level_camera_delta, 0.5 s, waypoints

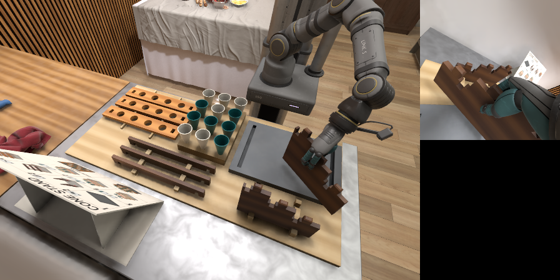R 285 479 321, 1 100 -2, -87 -1 -49, 7, tips 13 32 106, 18 51 106, 3 51 106. Base. Camera 636, 1 77 64, 100 -1 0

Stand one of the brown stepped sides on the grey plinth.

R588501542498572499493t502517494i499490497m501493497 B500500500
